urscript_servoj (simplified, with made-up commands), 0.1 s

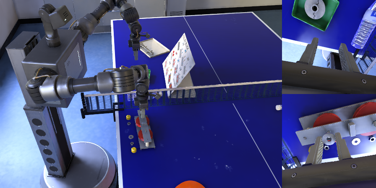R joints 102 0 -116 92 -63 11 -14, 497 -21 98, 0 -1 -100, 29 -96 1, 27. L joints 133 57 -127 130 -76 17 -7, 400 381 232, 0 0 -100, 26 -96 0, 44. Torso joints 693. Camera 657 -1144 1160, -11 77 -63, 99 14 -1
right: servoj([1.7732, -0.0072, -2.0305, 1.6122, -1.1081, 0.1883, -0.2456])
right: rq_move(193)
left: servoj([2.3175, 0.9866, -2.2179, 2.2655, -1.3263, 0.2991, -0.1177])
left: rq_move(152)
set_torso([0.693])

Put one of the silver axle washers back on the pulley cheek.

right: servoj([1.7620, -0.0100, -2.0371, 1.6092, -1.1001, 0.1720, -0.2461])
right: rq_move(214)
left: servoj([2.3175, 0.9875, -2.2183, 2.2651, -1.3265, 0.2992, -0.1189])
